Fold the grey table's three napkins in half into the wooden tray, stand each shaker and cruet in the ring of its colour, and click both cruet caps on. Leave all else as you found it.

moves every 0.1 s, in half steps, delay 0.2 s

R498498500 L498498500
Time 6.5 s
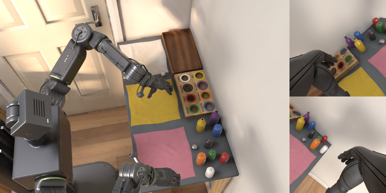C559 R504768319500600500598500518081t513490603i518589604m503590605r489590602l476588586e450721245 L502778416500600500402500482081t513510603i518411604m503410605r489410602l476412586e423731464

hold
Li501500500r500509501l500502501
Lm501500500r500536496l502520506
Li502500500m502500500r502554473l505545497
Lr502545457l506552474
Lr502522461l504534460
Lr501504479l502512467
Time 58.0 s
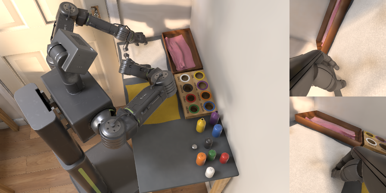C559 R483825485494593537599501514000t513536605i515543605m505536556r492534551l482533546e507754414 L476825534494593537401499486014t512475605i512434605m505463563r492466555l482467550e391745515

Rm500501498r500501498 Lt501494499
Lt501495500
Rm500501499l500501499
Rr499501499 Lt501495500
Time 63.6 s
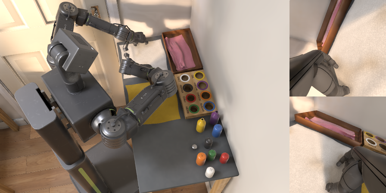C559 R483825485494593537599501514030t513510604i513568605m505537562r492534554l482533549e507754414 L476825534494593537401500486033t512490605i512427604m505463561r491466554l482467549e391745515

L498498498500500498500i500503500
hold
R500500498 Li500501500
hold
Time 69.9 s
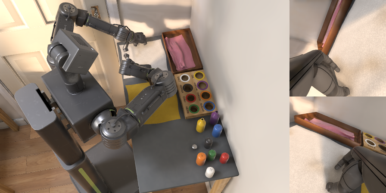C559 R484825485496592538599499514023t513511604i512557607m505537562r492534555l482533550e507754414 L476825534496593538401501486027t512491605i512439607m505463562r491466555l482467550e390746515

L494506502i502515499
Ri501488497 Li502517498
Ri501494498 Li503518497
R500502498t500504501i500499500 Lt500499500
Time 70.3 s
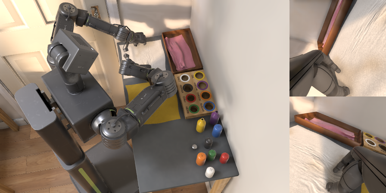C559 R483826485495593538599499514017t513511604i514545606m505537562r492534555l482533550e507754414 L476825534496593538401502486025t512490605i512442608m505463562r491466555l482467550e390746515

Rt500512499i501492497m500500498r500500499l500500499 L496506498t501491499i503517495r500500499
Rt501520497i503485493m500500497r500500497l501500498 Lt502482498i504521492m500500497r500500498l500500498
Rt502525494i504480489 Lt502476495i504522489l501500498
Rt501520495m500500497l501500498 Lt503475495i503515491r500500497
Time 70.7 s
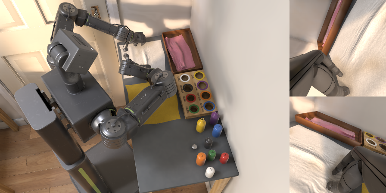C559 R483826485494593538599500515012t513513604i515539604m505537562r492534555l482533550e507754414 L476826534496593537401501486017t512489605i514457605m505463562r491466555l482467550e390746515

R502502498m500500497r500500498l501500498 Lt503481495m500500497l501500498
R502504498t500499501i498509504m500500502r500500502l500500501 Li502507495r500500498
Rt500504501m500500504r500500503l500500503 Lt504483495m500500497r500500498l500500498
Rt500506501 L500504500m500500497r500500498l500500498
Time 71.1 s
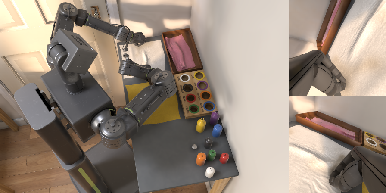C559 R483826485494593538599500514000t513524604i516530600m505537558r492534552l483533547e507754414 L475826534495593537401500486000t510477603i517473599m505463559r492466552l483467548e390746515

R500504498r500500502 Lt505483495r500500498
Rt499508500 Lt505483495m501500498r500500498l500500498
Rt499509499 L502504500t504486496i501506496m501500498r500499498
Rt499510499 L502506500t505483495i502509494r500499498l500499498
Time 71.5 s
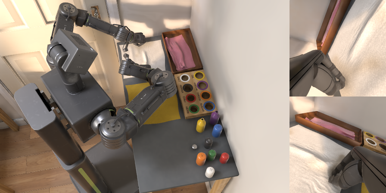C559 R483825485494592538599500514000t513525605i515538604m505537562r492534555l482533550e507754414 L475826534495593537401500486000t510475603i517471599m505463555r492466550l482467545e391746515

Rt499511499 Lm500499498
R504506500t499511499 Lr500499499
Rt499513498 Ll500499500
R504504500t500515497i501496499 Lr500499499l500499500
Rt500521493i502489495m500500498r500500498l500500498 Lr500499499
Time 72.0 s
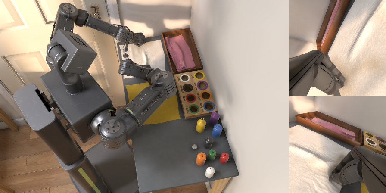C559 R482825484494592538599501515000t514527607i515539604m505537562r492534555l482533550e507754414 L475826534495593537401500486000t509473603i517471600m506462552r492465548l482466543e391746515

Rt501526489i503482490m500500497
Rt502528487i504480488r500500497
Rt502527488m500500497l501500498
Rm500500497r500500498
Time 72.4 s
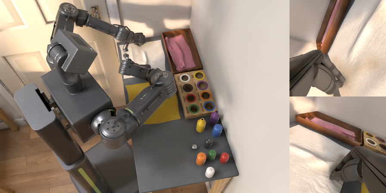C559 R483825485494592538599501514000t514531606i515538604m505537561r492534554l482533549e507754414 L476826534495593537401500486000t508472602i517471599m506462552r492464547l482465543e391746515

Ri504482489r500500498l501500498 L500504498
Rm500500497r500500498l500500498 L500504498
Rr500500498l500500498 L500504498i501506496
Rm500500498r500500498l500500498
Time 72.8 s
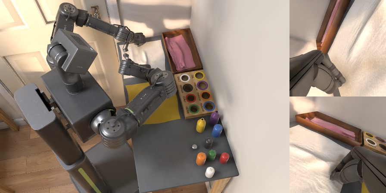C559 R483825485494592538599500514000t513531606i515537603m505537556r492533551l483533546e507754414 L475827534495593537401500486000t508469602i517475598m506462552r492464547l482465543e391746515

Rm500500498r500500498
Rr500501498l500501499 Li500501499
Rm500501498l500501499
hold
Rr499501499l500501499
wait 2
